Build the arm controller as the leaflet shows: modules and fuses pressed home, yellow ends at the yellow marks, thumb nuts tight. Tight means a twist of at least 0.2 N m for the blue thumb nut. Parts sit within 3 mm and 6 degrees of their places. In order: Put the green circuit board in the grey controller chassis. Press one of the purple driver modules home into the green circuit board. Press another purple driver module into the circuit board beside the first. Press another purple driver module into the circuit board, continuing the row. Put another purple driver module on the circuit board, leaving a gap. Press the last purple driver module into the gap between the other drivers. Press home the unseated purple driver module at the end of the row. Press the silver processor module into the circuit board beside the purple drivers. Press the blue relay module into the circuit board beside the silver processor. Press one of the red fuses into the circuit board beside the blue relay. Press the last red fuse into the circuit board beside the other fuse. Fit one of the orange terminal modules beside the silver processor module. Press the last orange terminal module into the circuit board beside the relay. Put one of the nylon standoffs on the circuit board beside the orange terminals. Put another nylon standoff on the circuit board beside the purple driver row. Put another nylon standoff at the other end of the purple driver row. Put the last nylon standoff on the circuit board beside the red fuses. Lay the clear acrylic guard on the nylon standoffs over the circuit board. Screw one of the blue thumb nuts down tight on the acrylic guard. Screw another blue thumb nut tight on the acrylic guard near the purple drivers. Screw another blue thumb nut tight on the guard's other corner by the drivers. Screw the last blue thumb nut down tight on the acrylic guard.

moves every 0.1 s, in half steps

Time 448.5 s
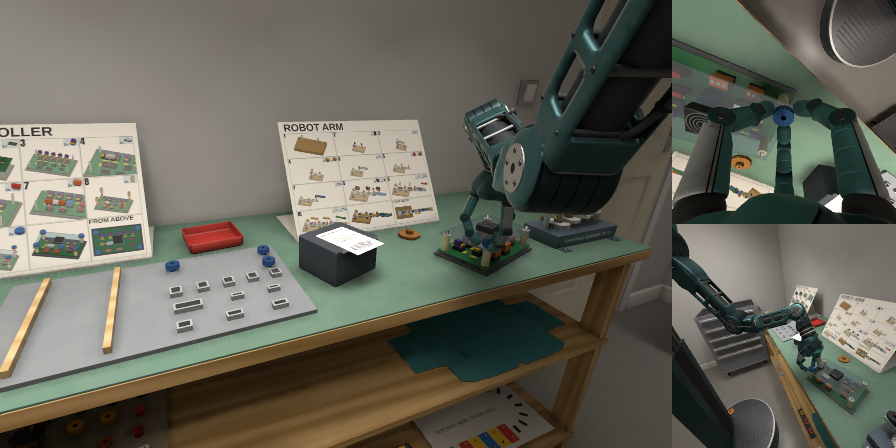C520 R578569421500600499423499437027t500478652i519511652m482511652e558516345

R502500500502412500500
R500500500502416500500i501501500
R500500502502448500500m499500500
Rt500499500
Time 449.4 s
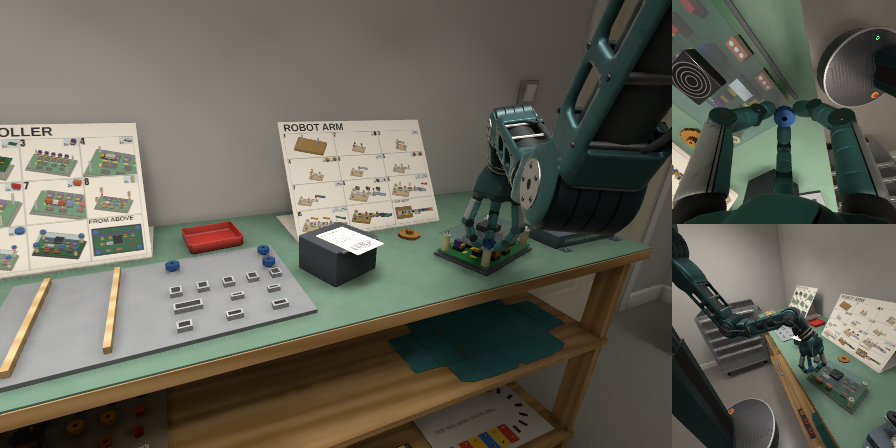C520 R578569421500600500460500408024t500480652i518510653m482510652e561519340

R500500500500504500500t500502499i496498498m503498499
R500500500500504500500t500509495i486492492m513493493
R498500500500504500500t500516492i478487486m521488487
R498500500500510500500t500516492m521488487
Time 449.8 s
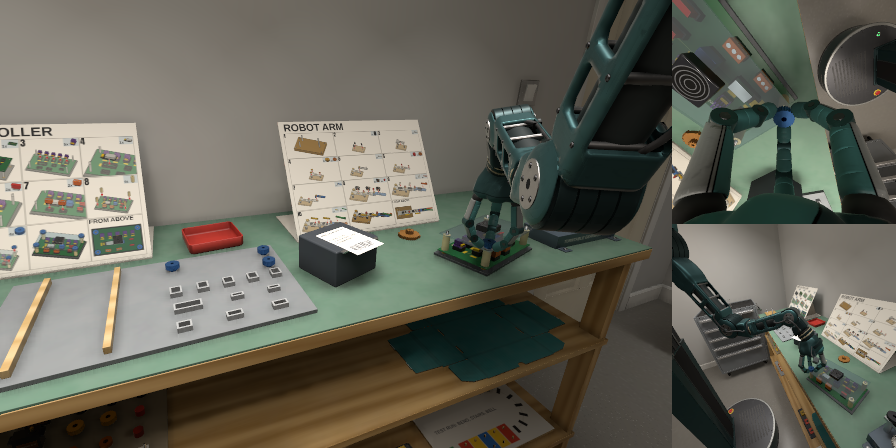C520 R578569421500600500457500410020t500482651i516509651m485509651e561519340

R500498500500534500500t500516491i477487485m521488486
R500498500500558500500t500516491
R500498500500570500500
R500498500500572500500t500517492m522487486
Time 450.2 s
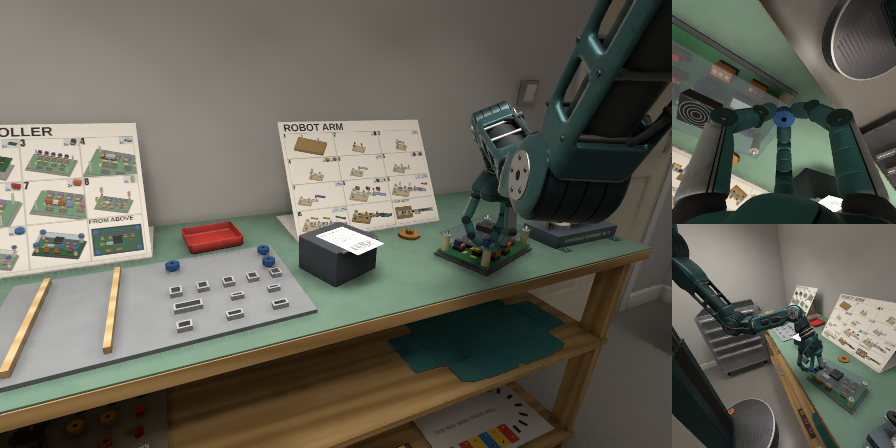C520 R578569421500600500423500436019t500482651i516509651m485509651e559517343

R500498500500572500500t500519490i475485482m524486483
R500498500500572500500i474485482
R500498500500572500500t500522488i471483479m527484480
R500498500500572500500t500524486i469482476m530482477
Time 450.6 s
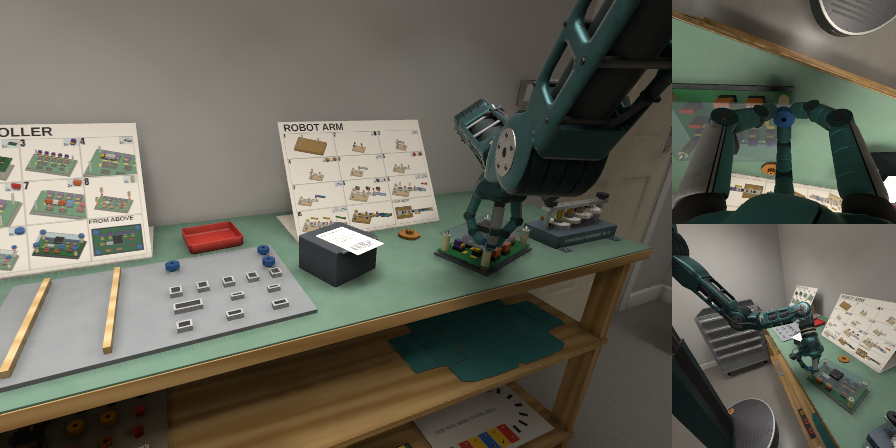C520 R578569421500600500401500484019t500482651i515509651m485509651e558513351

R500498500500572500500t500525484i468481474m532481474
R500498500498572500500t500525485i468481475m532482475
R500498500498572500500
R500496500500568500500
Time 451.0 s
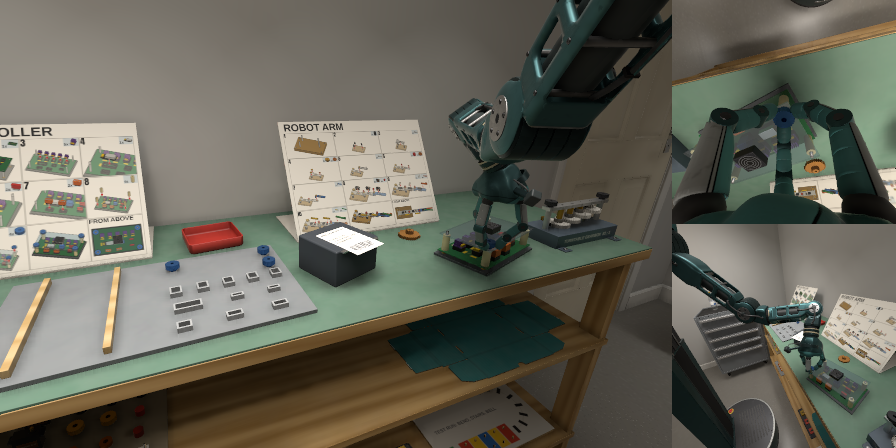C520 R578569421500600500407500536018t500483650i515509651m485509651e558505361

R500496498500544500500
hold
R500496500500504500500
hold
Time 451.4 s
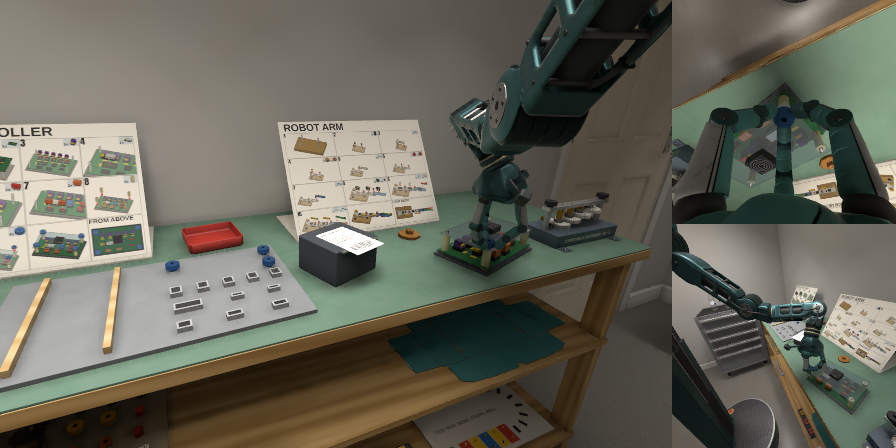C520 R578569421500600500412500548018t500483650i515509651m485509651e559501364

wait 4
R498494500
hold
hold
R500494500
hold
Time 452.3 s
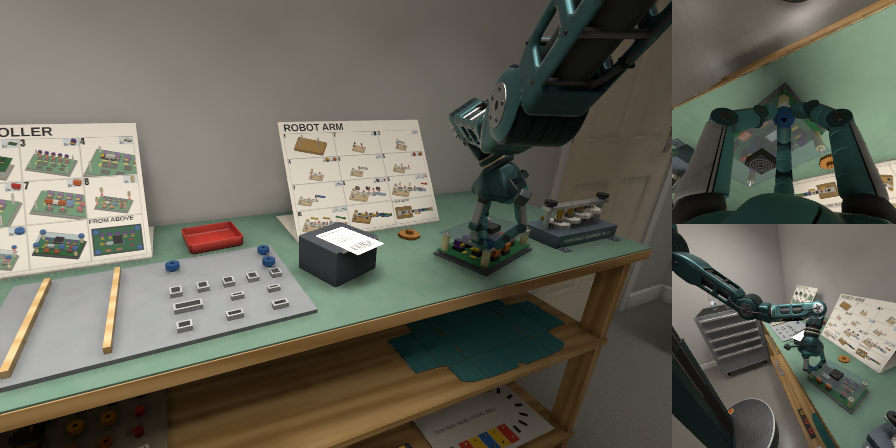C520 R578569421500600500412500548018t500483650i515509651m485509651e559501364

R500494500500508500500
R500494500500518500500
R502494500500524500500
R502494500500526500500
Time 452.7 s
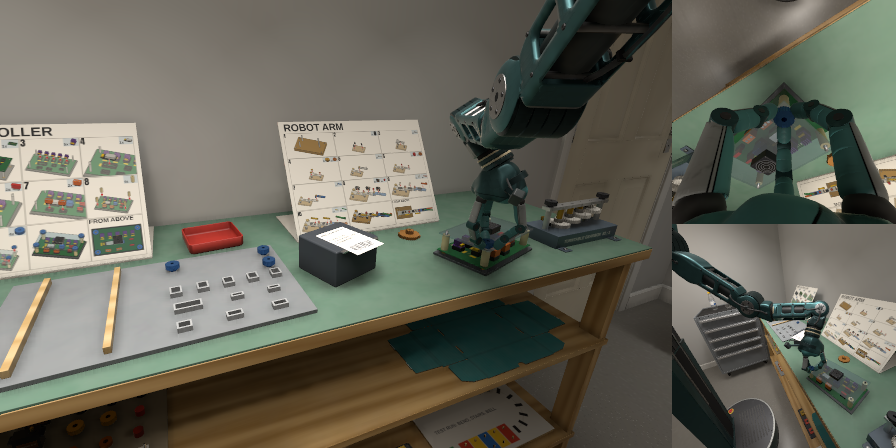C520 R578569421500600500419500558018t500483650i515509651m485509651e559499366

R502494500500522500500
hold
hold
Rt500519490i474485483m525485483
R500494502500500500500t500507497i491494495m509495495
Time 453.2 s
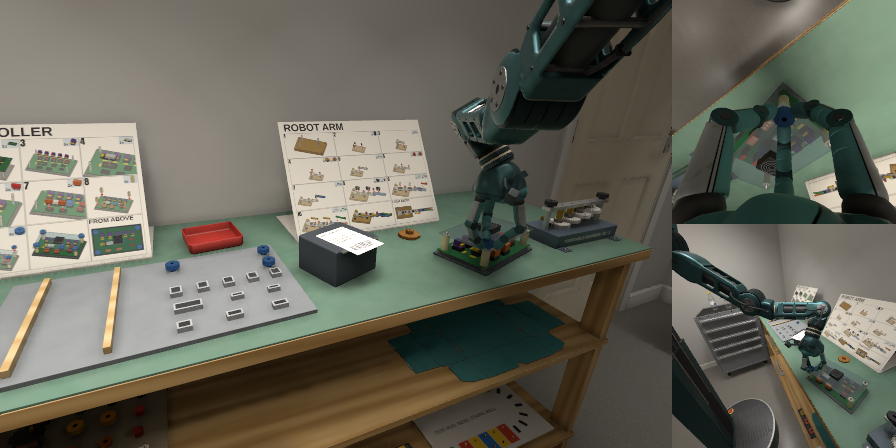C520 R578569421500600500422500563019t500483650i516509651m485509651e560497368

R500494502500498500500t500499500i501500500m499500500
R500496500502496500500t500499500
R500498500502496500500t500499499i500500499m498501500
R500500498500490500500t500498499i500500499m498501500
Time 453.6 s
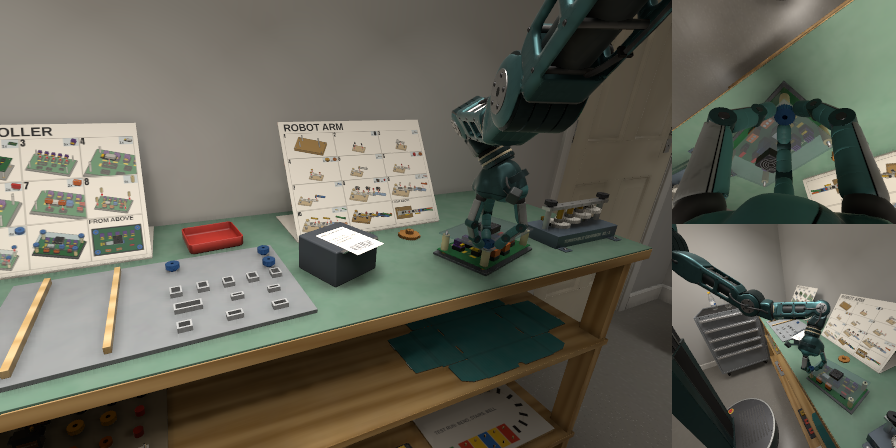C520 R578569421500600501421500561024t500480651i519511652m483510651e559498367

R500500500498458500500i500500499m498501500
R500502500500422500500i500500499
R500502498500406500500t500501500
R499500496500404500500t500501500
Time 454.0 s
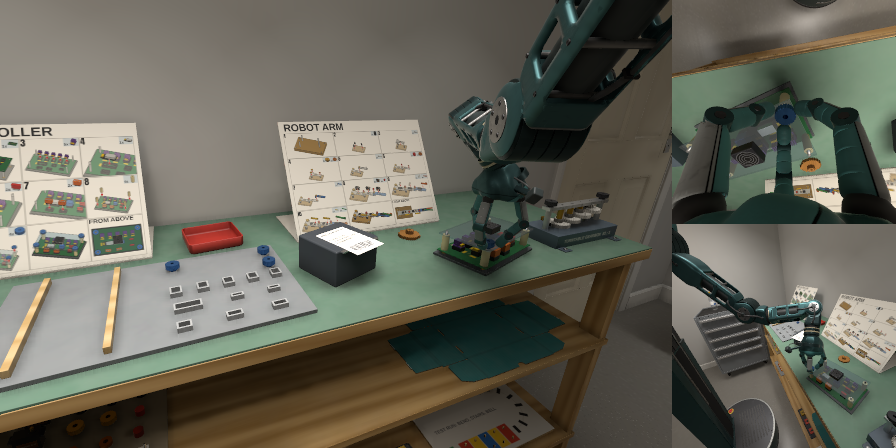C520 R578569422500600500401500517027t500479650i520511652m482511651e558507359

R500500498500404500500
R500502500500404500500
R500502500502404500500
R500500498502404500500
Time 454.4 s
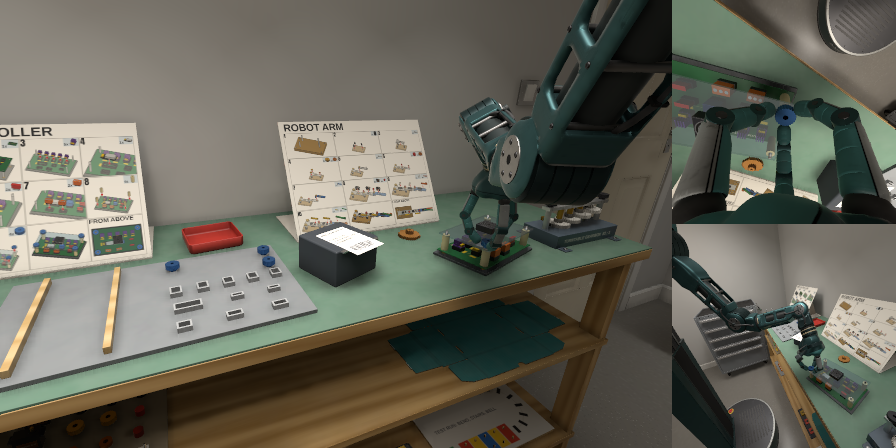C520 R578569422500600500415499447026t500479650i519511651m482511651e558515347

R502500498500404500500
R502500500500410500500
R502500500502444500500t500499501i501501500m499501500
R502500500502480500500t500497502i502501501m498501501
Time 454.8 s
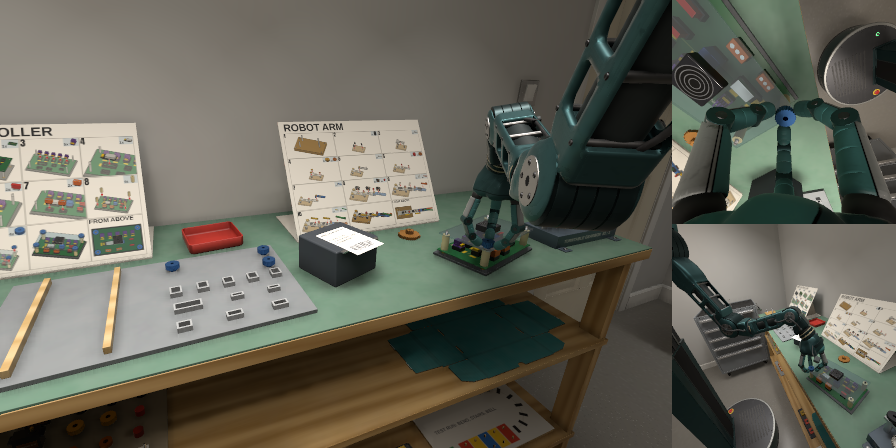C520 R578568421500600500460500409027t500479650i519511651m481511651e561519341

hold
hold
Rt500498500m498501500
R500500500t500498500i501501500m498501500
Rt500504500i496498500m503498500
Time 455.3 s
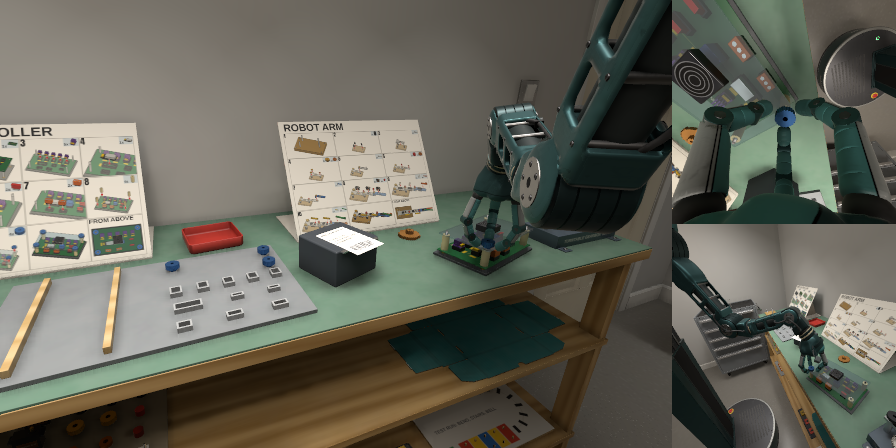C520 R578569421500600500461500408033t500475652i521512652m479512652e561519340

R500500500500504500500t500504500
hold
R498500500500504500500t500503500i497498500m504498500
R500500500500504500500t500507497i491495495m509495495
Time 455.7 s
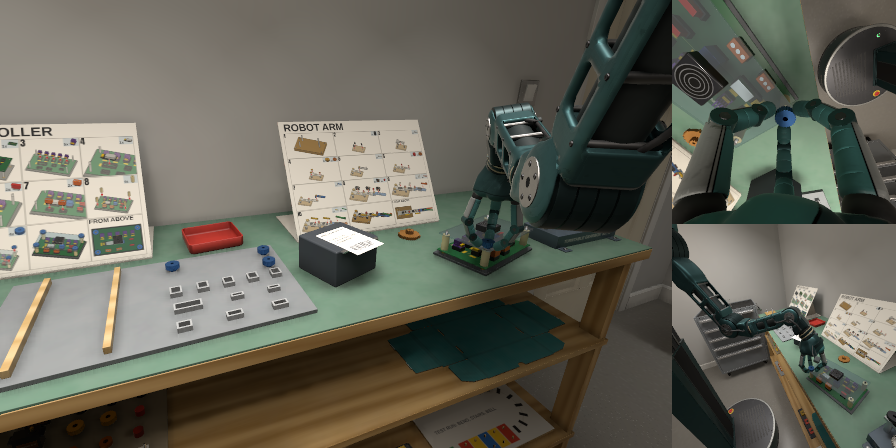C520 R578569421500600500458500409024t500481652i518510653m482510652e561519340

R500500500500506500500t500517491i478487486m522487486
R500500500500522500500t500519489i473485482m526485482
R500498500500552500500t500521488i471484480m528484480
R500498500500574500500t500524486i468481475m532481475
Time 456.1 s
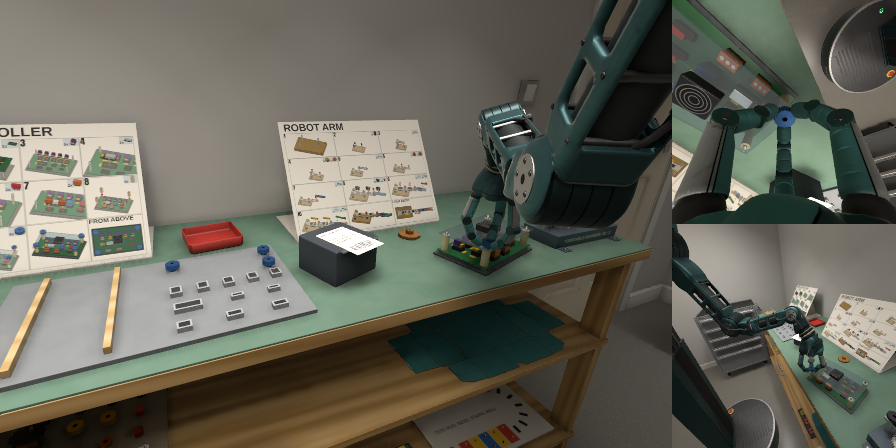C520 R578569421500600500436500423019t500483650i515509651m484509651e560518342

R500498500500580500500t500525485i467481474m533481474
R500498502500580500500
R500498502500582500500i468482475
R500496502500566498500t500524485m532481475
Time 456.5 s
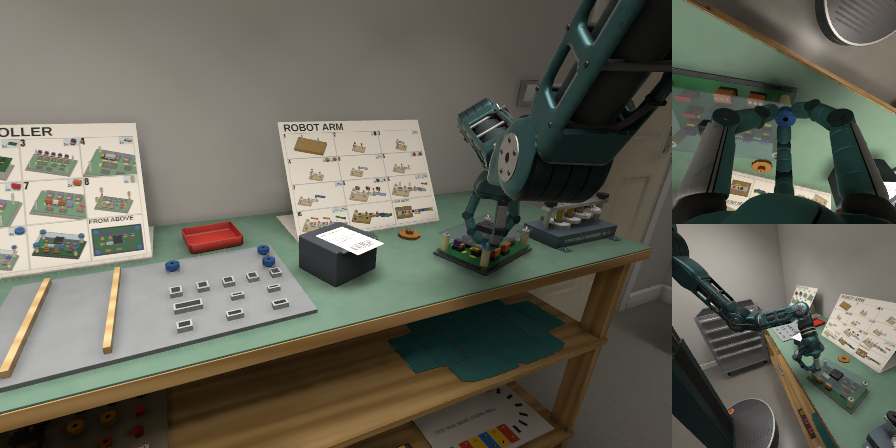C520 R578569421500600501404500471018t500485650i516509651m484509651e558514349

R498498500498534498500
R496498501500510500500t500520488i468482476m532481476
hold
hold
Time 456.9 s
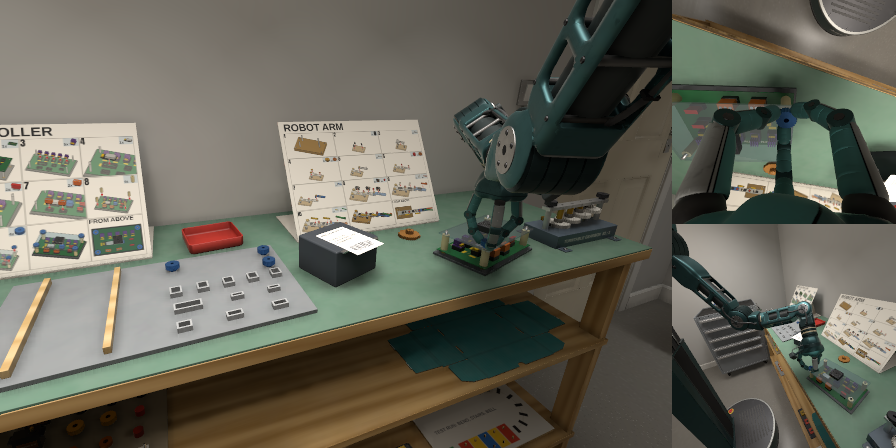C520 R578569421501600500402501479018t500486649i516509651m483510651e558512351

R496498503500512500500
R496498503500522500500t500518489i469483477m532482476
R496498503500526502500i469484477m532482476
R496498503500524502500t500517490i469484477m533482476
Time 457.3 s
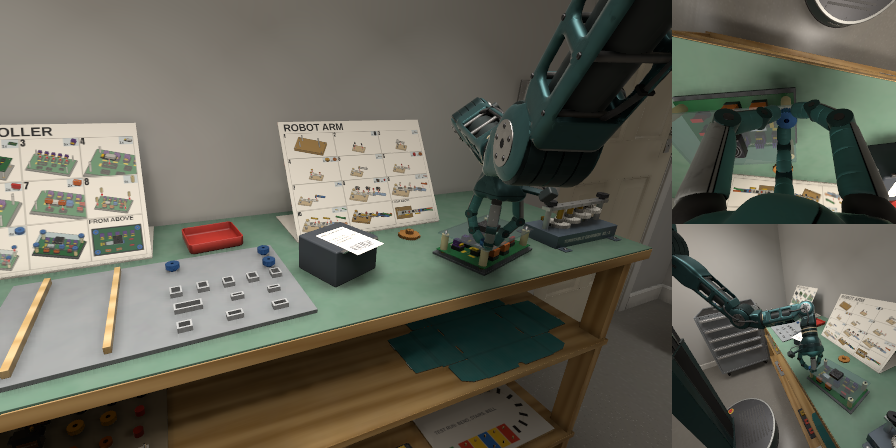C520 R578569421500600500400500493018t500487649i516509651m482510652e557511353

R498498502500516500500i469484477m533482476
Ri468484477m534482475
Ri468484477m533482475
Ri468485477m533483475
Rt500514492i475488484m526486483
Rt500505498i491496496m510495496
Rt500499500i501500500m499500500
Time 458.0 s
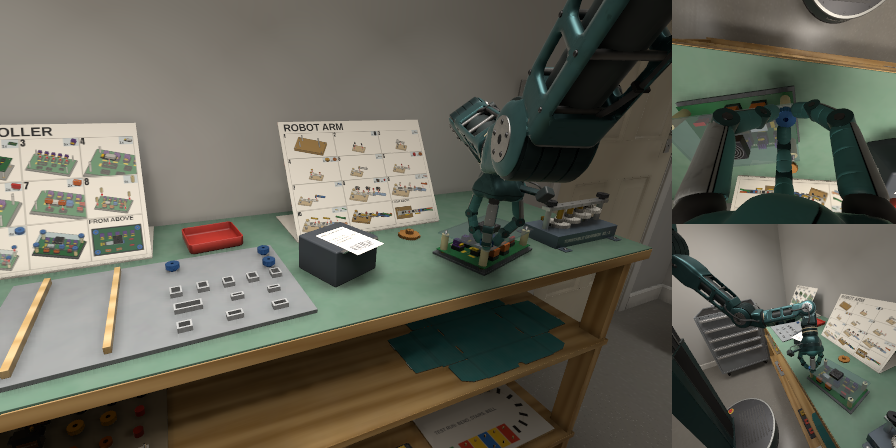C520 R578569421500600500400500498019t500485650i516509651m483510651e557510355

Rt500499500
Rt500499500i501500500m499501500
Rt500498500i501500500m498501500
Rt500498500
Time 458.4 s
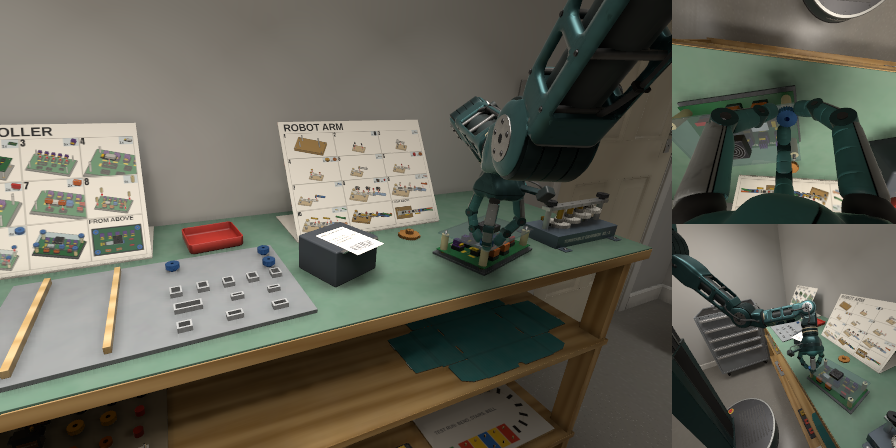C520 R578568421500600500400500498025t500482650i519511652m480511652e557510355

Ri501500499
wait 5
Rt500499500
R498496500t500496501i501501501m499500500
R494476501500498500500t500495502
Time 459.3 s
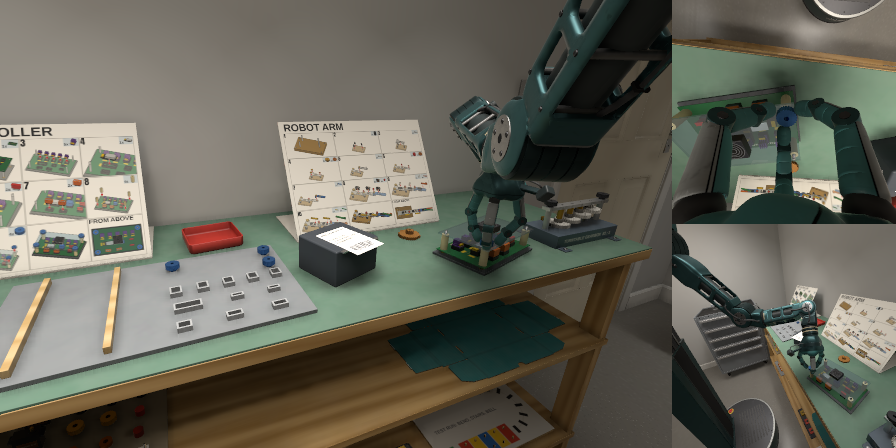C520 R578568421500600500400500498029t500479651i520512652m479512652e557510355

R482456501500490500500t500495502i502501501m499501500
R448452505500470500500
R414456509498452500500
R391458513500442500500t500499500
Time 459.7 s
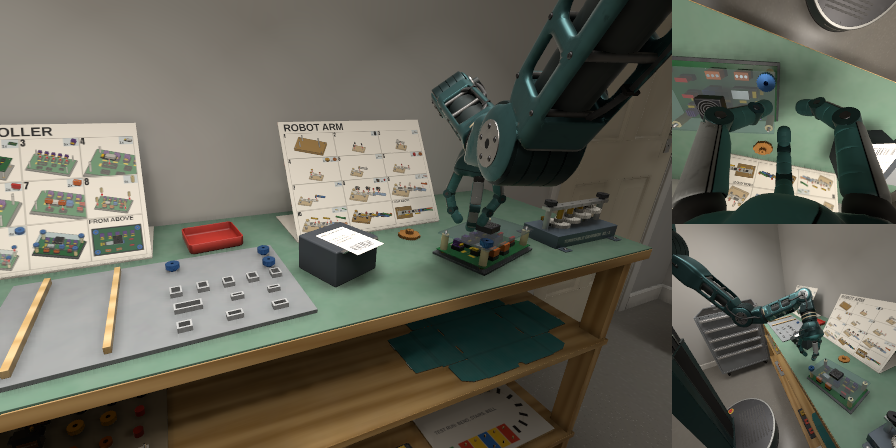C520 R565558423500600500404500472033t500475652i522512652m479512652e553511353

R380462513500438500500
R373464508500434500500
R371464507500434502500
R367464503500436502500
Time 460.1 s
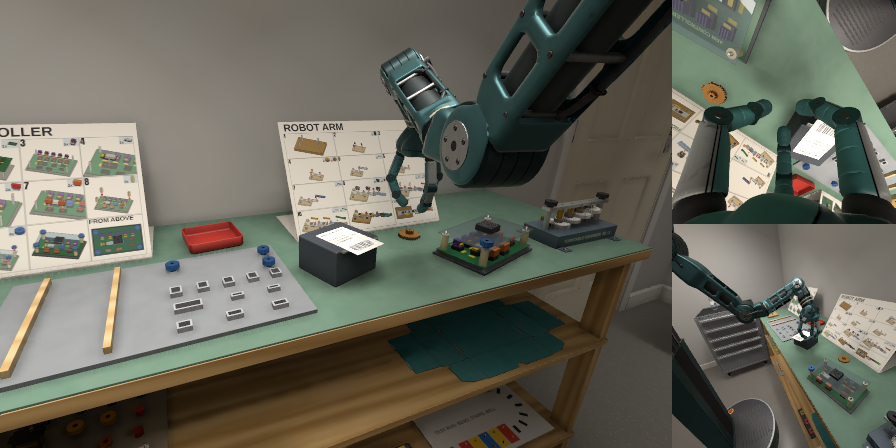C520 R537550425500600500429500430033t500475652i522512652m478512652e542511351

R364464502500436502500
R359464497500436500500
R357464493500436500500
R354464487498436502500
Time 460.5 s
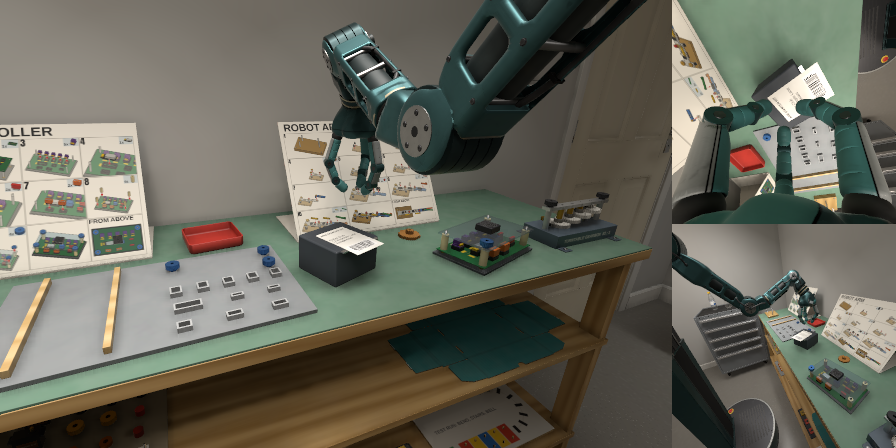C520 R506542424501600500470500405033t500475652i522512652m478512652e530508352

R355462483498436502500
R354462479500436502500
R358464477500438502500
R384470478500450502500
